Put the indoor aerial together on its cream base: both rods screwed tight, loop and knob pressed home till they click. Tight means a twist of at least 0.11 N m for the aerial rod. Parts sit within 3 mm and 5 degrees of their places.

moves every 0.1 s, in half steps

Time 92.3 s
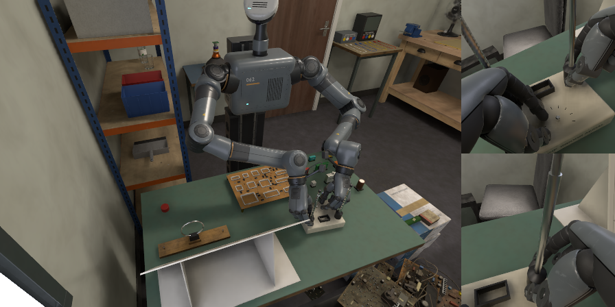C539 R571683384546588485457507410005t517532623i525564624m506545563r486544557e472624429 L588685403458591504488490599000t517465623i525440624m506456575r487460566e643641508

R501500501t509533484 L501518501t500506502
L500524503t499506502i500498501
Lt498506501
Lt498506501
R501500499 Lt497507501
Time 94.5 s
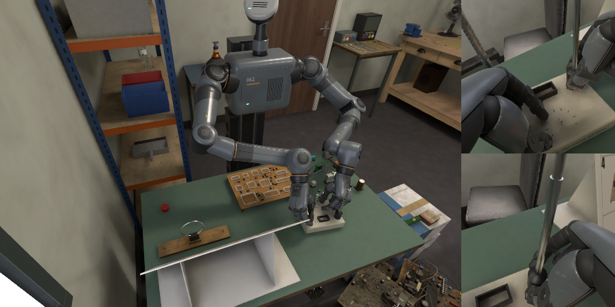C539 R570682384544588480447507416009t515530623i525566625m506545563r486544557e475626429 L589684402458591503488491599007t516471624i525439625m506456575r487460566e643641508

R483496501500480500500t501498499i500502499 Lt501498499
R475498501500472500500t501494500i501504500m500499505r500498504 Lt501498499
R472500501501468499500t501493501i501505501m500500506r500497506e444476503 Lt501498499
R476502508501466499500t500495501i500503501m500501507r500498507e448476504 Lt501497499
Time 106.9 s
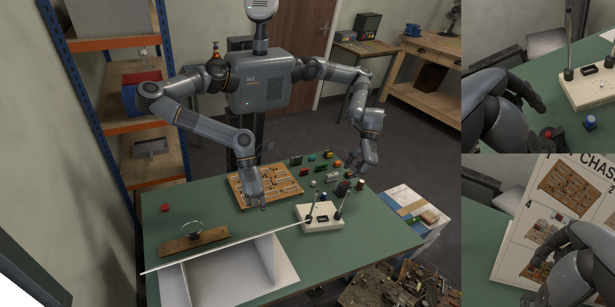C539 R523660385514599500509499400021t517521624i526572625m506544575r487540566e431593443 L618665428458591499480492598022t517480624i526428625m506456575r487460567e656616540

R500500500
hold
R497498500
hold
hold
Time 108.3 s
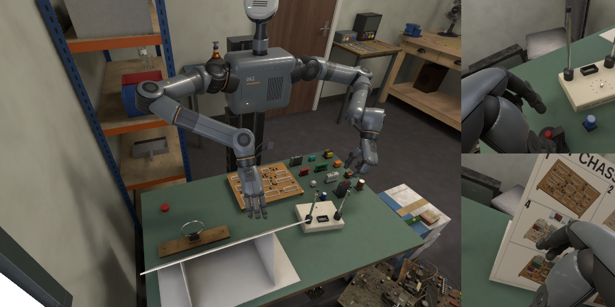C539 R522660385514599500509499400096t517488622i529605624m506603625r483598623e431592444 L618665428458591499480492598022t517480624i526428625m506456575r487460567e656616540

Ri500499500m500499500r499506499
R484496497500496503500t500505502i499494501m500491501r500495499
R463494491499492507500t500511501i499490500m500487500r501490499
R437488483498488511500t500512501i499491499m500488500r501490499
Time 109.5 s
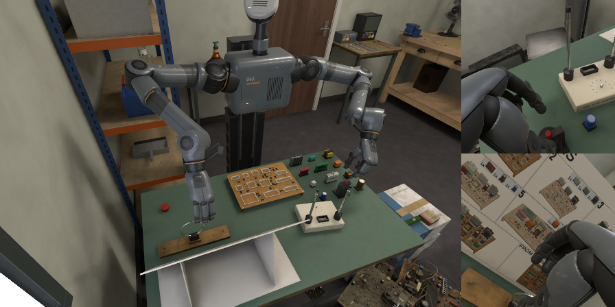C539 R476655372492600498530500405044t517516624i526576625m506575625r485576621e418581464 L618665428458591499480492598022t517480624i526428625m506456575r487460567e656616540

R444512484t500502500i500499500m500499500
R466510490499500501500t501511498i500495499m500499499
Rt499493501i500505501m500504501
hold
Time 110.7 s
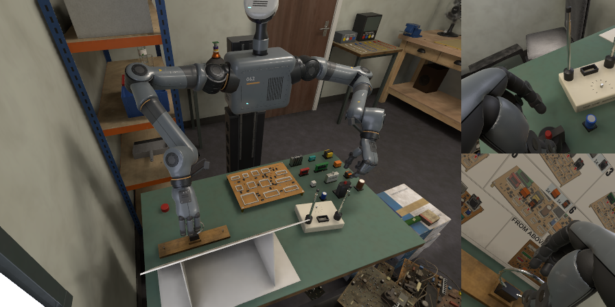C539 R467669368490600498531501405027t517526623i526569625m506570624r485570621e418584463 L618665428458591499480492598022t517480624i526428625m506456575r487460567e656616540

R500580500t500504500i500497500m500498500e510528474
R500568500t501510498i500494499m500496500
R500552500t499492502i500504501m500501501
R499536501
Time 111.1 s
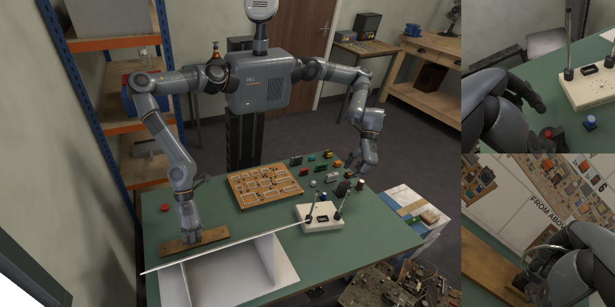C539 R467682368490599498532501405020t517531623i525566624m506568624r485569621e419590458 L618665428458591499480492598022t517480624i526428625m506456575r487460567e656616540

R500520503t499491502
R499510501i500502500
Rt500499500
hold
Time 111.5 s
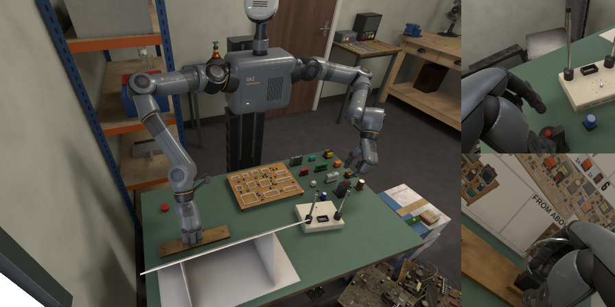C539 R467683368491599497532500405027t517525624i525568625m506569625r485569621e420591458 L618665428458591499480492598022t517480624i526428625m506456575r487460567e656616540

R499508501
R497502503
R497498503
R499498501
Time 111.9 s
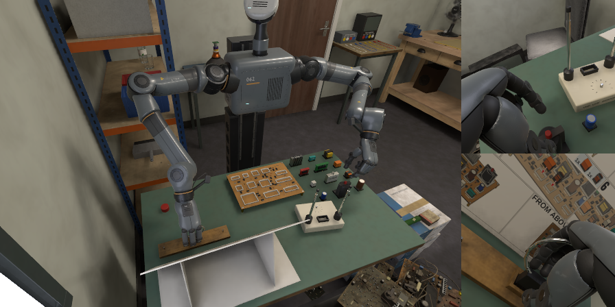C539 R467682368491600497532500405027t517525624i525569625m506569625r485569621e419590458 L618665428458591499480492598022t517480624i526428625m506456575r487460567e656616540

hold
hold
R499498501t500504500i500497500m500496500r500497500
R499496501t500505500i500495500m500494500r500495500
Rt500505500m500494500r500495500
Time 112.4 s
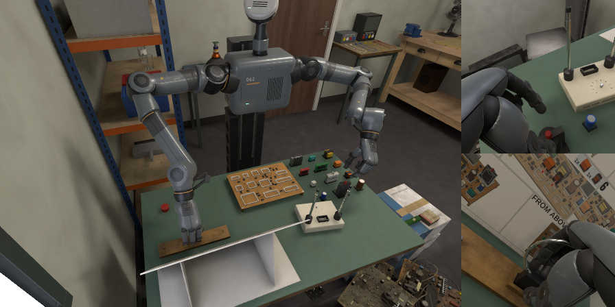C539 R466682369490599497532501405019t517529624i525565625m506564625r486565621e419590458 L618665428458591499480492598022t517480624i526428625m506456575r487460567e656616540

Rt500504499m500498499r500496500
Rt501515496i499492498m500496498
Rt500503499i500498499m500498499
Rt501508497i500495498m500496499r500495500
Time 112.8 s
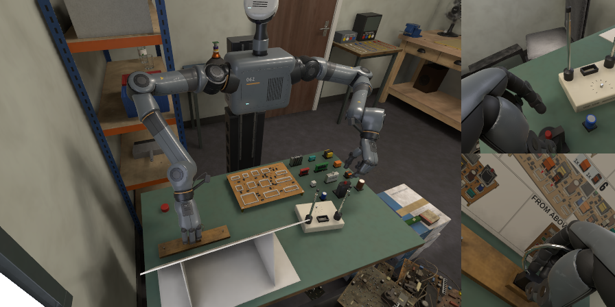C539 R466682369490599497531501405011t517535622i525562624m506562624r486562621e419590458 L618665428458591499480492598022t517480624i526428625m506456575r487460567e656616540

Rt502514495i499491497m500494498
R500500500
R500504500
R500510500t502513496i499493498r500499500
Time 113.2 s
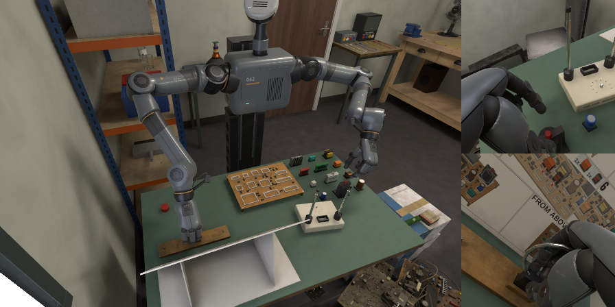C539 R467682369490599497532500405009t517535622i525561624m506561624r486558621e419590458 L618665428458591499480492598022t517480624i526428625m506456575r487460567e656616540

Rt502511496
Rt502510497i500494498
Rt502509498i500495499m500496499
Rt501508498
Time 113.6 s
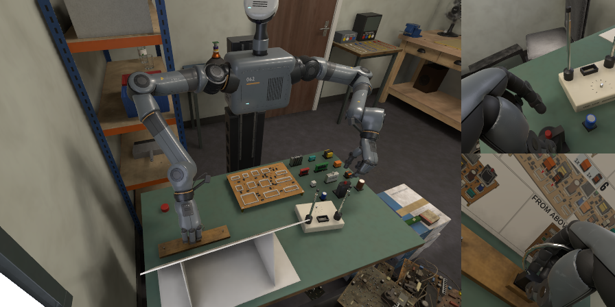C539 R467682369490599497532500405010t517535622i525561624m506561624r487557621e419590458 L618665428458591499480492598022t517480624i526428625m506456575r487460567e656616540

Rt501506498i500497499m500497499
Rt500502499i500499499m500499499
R500506500t500500499i500501500m500501500r500501500
R500504500t500499500i500502500m500502500r500502500
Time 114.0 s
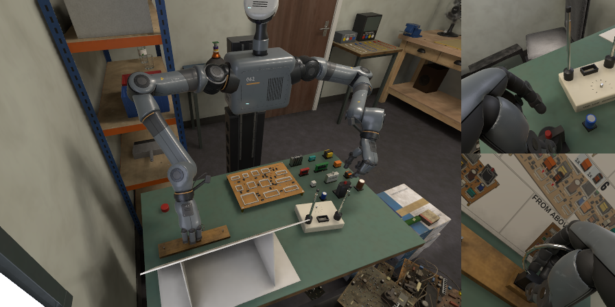C539 R467682368490599497531500405012t516533622i525562624m506562624r486558621e419590458 L618665428458591499480492598022t517480624i526428625m506456575r487460567e656616540

Rt500499500i500502500m500502500r500503500
Rt500499500i500502500m500502500
hold
R499500501t500499500i500499500r500501500
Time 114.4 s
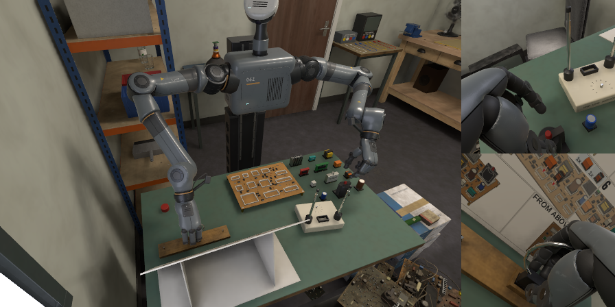C539 R467683369490599497532501405015t516532622i525564624m506564624r486560621e419590458 L618665428458591499480492598022t517480624i526428625m506456575r487460567e656616540

R499502501t500497501i500501501m500501501r499506500
R497506503t500496501
Ri500502500m500501500
Ri500501500m500501500
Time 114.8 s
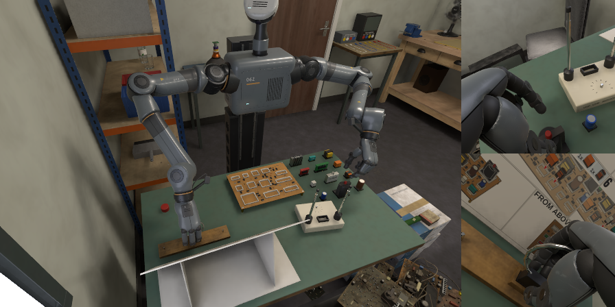C539 R466684369490599497532501405020t516529623i525565624m506565624r486566621e419591458 L618665428458591499480492598022t517480624i526428625m506456575r487460567e656616540

Rt500499501i500501500
hold
Rt501499500
hold
hold
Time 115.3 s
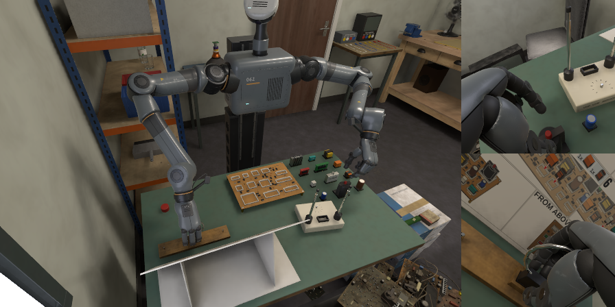C539 R466683369490599497532501405022t517528623i525566625m506566625r486566621e419591458 L618665428458591499480492598022t517480624i526428625m506456575r487460567e656616540

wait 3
R501502501t500501500i500498500m500498500r500498500
Rt500504500i500496500m500495500r500495500
R500502500i500495500
Rt500504500i500495500m500495500r500495500
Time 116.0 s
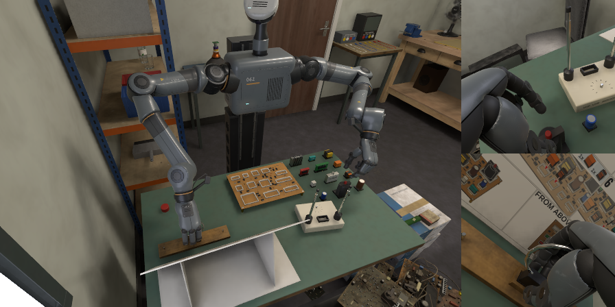C539 R466684369490599497532501405015t517530623i525562625m506562625r486562621e419591458 L618665428458591499480492598022t517480624i526428625m506456575r487460567e656616540

Rt500503500i500495500m500495500r500495500
Rt500503500i500495500m500497500r500495500
Rt500507498i500496499m500498499r500495500
Rt502524491i499488495m500494497
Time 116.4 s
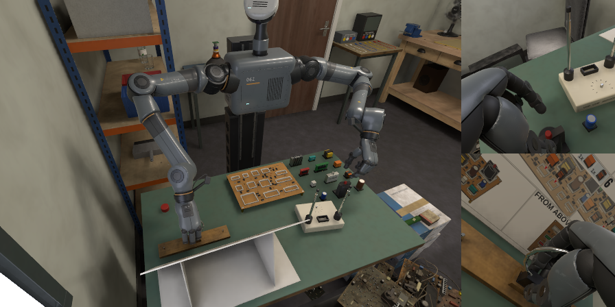C539 R466684369490599497532500405011t517532624i525559625m506559625r487556621e419591458 L618665428458591499480492598022t517480624i526428625m506456575r487460567e656616540

R499496501t505537481i498480490m500489494
R500486500t506539479i498477488m500487493
R500464500i498475488m500485493r500499500
R503444503m500484492r500498500
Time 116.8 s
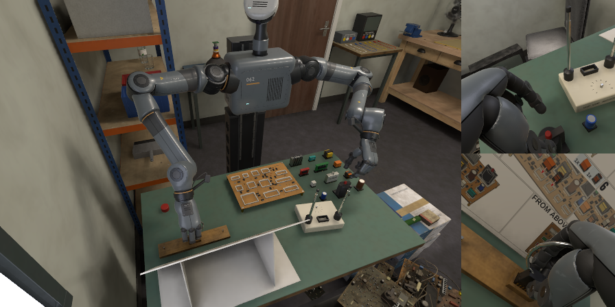C539 R466680369490600497531500405007t516536622i525559625m506561625r487554621e419589459 L618665428458591499480491598022t517480624i526428625m506456575r487460567e656616540

R515422508
R532414513500502500500
R564434525499504501500
R594466536499506501500
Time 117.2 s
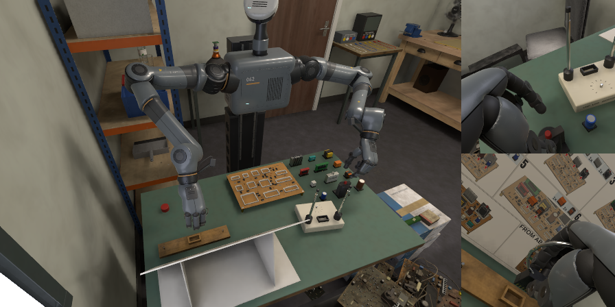C539 R474664372490599497530500405007t516536622i525559625m506561625r487553621e418584462 L617665428458591499480492598022t517480624i526428625m506456575r487460567e656616540

R610486543
R613496543500504500500e523516456
R611500544500506500500e531520447
R611500544499506499500e538526443
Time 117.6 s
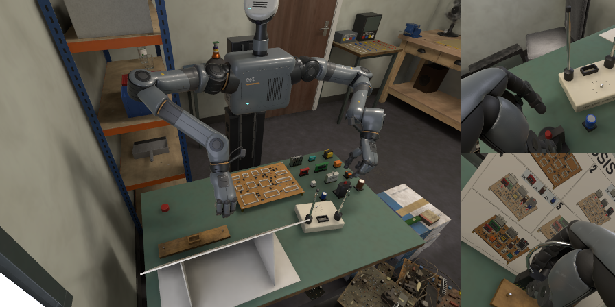C539 R498663381490599496526499403007t516536622i525559625m506561625r487553621e423587453 L618665428458591499480492598022t517480624i526428625m506456575r487460567e656617540

R613500545e548528438
R611500544500504500500
R611500544500506500500t508536481i498474488m500483492
R611502544
